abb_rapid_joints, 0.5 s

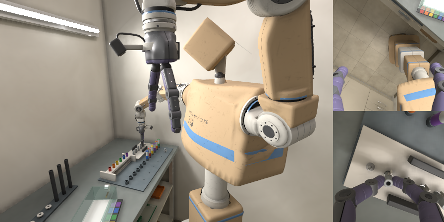R joints 57 83 -97 54 -55 19 -5, 188 -705 55, -1 1 -100, 29 96 1, 8, tips 0 -13 145, 0 12 146. L joints 167 5 -147 82 -85 79 -143, 327 243 554, 0 0 -100, 0 -100 0, 126, tips 0 75 146, 0 -74 147. Torso joints 648. Base. Camera 430 564 646, -32 -91 -25, -94 33 -1
T_ROB_R: MoveAbsJ [57.3,82.5,-97.4,54.4,-54.5,18.6,-5.0], vmax, fine, tool0;
T_ROB_R: g_MoveTo 7.7;
T_ROB_R: Set_thumb [0.0,-12.7,145.1];
T_ROB_R: Set_index [0.0,11.6,146.2];
T_ROB_L: MoveAbsJ [166.8,5.2,-147.1,82.5,-84.6,78.6,-143.1], vmax, fine, tool0;
T_ROB_L: g_MoveTo 126.1;
T_ROB_L: Set_thumb [0.0,74.5,146.0];
T_ROB_L: Set_index [0.0,-74.1,146.5];
Set_torso [647.8];
Set_base [0.0,0.0,0.0];

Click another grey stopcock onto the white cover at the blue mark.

T_ROB_R: MoveAbsJ [61.6,90.5,-94.1,66.1,-60.5,13.1,-4.2], vmax, fine, tool0;
T_ROB_R: g_MoveTo 25.3;
T_ROB_R: Set_thumb [0.0,-21.7,145.2];
T_ROB_R: Set_index [0.0,20.9,146.2];
T_ROB_L: MoveAbsJ [166.9,5.3,-147.0,82.6,-84.7,78.5,-143.0], vmax, fine, tool0;
